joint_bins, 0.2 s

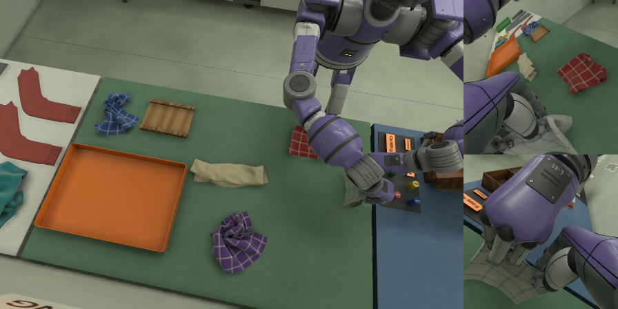R joints 113 7 -78 53 106 -70 -50, 593 82 155, 0 0 -100, -1 100 0, 1, tips 15 36 125, 21 52 126, 3 51 126, -13 47 122. L joints 118 44 -91 94 115 -61 -46, 511 82 155, 0 0 -100, -1 100 0, 1, tips 14 -34 125, 22 -49 125, 4 -51 125, -13 -48 122. Torso joints 397. Base. Camera 880 -323 971, -37 -6 -93, -19 98 2

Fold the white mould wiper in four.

128 128 128 128 128 128 128 0 128 128 128 128 128 128 128 128 128 128 128 128 128 128 128 128 128 128 128 0 128 128 128 128 128 128 128 128 128 128 128 128 128 128 128 128
